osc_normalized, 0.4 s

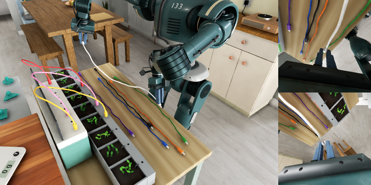R 404 -333 246, 3 -34 -94, 85 -48 20, 12. L 239 135 72, 16 33 -93, -94 -24 -25, 12. Base. Camera 727 670 673, -45 -65 -61, -82 57 0

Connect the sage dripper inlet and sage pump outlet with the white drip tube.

[0.361, 0.305, 0.344, 0.292, -0.219, -0.171, 0.99, 0.143, -0.466, 0.094, -0.323, -0.144, 0.220, 1.00, 0.000, 0.000, 0.000]
